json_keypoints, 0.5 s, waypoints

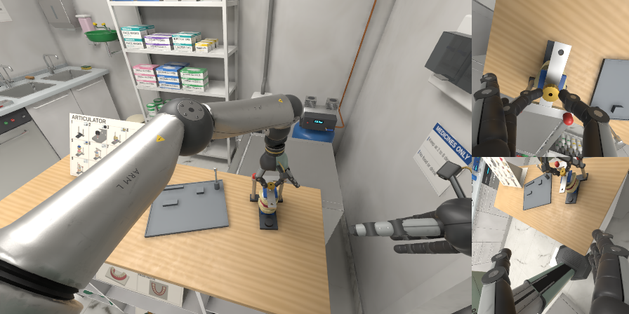R 393 -187 364, 20 64 -74, 42 -74 -52, 126, tips 0 -75 145, 23 74 147, 0 74 147, -23 74 147. L 665 19 165, 0 -4 -100, -36 93 -4, 23, tips 0 22 144, 23 -88 140, 0 -19 146, -23 -78 145. Base. Camera 139 18 697, 76 19 -62, 24 -97 0
{"right": {"points": [368.9, -263.3, 453.4, 361.8, -132.5, 402.6, 423.5, -240.6, 326.0], "thumb": [0.0, -75.3, 145.1], "index": [23.0, 73.7, 146.7], "middle": [0.0, 73.7, 146.7], "ring": [-23.0, 73.7, 146.7]}, "left": {"points": [664.4, 22.9, 284.7, 657.1, 38.8, 164.1, 672.8, -1.7, 165.6], "thumb": [0.0, 22.0, 144.4], "index": [23.0, -88.5, 140.4], "middle": [0.0, -19.2, 145.9], "ring": [-23.0, -78.3, 145.0]}, "base": [0.0, 0.0, 0.000]}

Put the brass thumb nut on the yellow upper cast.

{"right": {"points": [368.8, -263.1, 453.5, 361.8, -132.4, 402.6, 423.4, -240.5, 326.1]}, "left": {"points": [663.6, 22.7, 272.1, 659.1, 31.6, 151.6, 669.4, 5.1, 152.6], "thumb": [0.0, 10.9, 140.8], "index": [23.0, -89.8, 139.6], "middle": [0.0, -1.3, 139.0], "ring": [-23.0, -78.5, 145.0]}, "base": [0.1, 0.0, 0.000]}
